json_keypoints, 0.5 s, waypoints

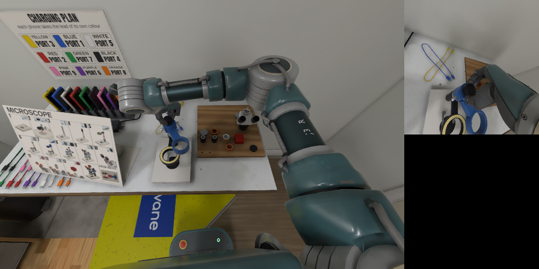R 522 79 203, 0 0 -100, 84 -55 0, 25, tips 12 26 124, 24 66 125, 6 65 124, -10 42 56, -22 41 51. Base. Head -6 55. Camera 119 -14 648, 58 -6 -81, -10 -99 0
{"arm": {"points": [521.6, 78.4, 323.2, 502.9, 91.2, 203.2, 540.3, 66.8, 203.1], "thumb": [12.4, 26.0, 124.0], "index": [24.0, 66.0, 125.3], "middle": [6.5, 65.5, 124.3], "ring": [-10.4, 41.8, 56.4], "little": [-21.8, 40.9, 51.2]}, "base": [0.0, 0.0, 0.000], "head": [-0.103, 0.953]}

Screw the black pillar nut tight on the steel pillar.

{"arm": {"points": [521.9, 79.7, 323.7, 521.6, 94.0, 203.6, 521.7, 64.1, 203.8], "thumb": [18.7, 43.5, 119.2], "index": [22.2, 56.7, 122.3], "middle": [5.7, 60.2, 122.2], "ring": [-10.2, 43.7, 55.6], "little": [-21.5, 41.3, 50.7]}}
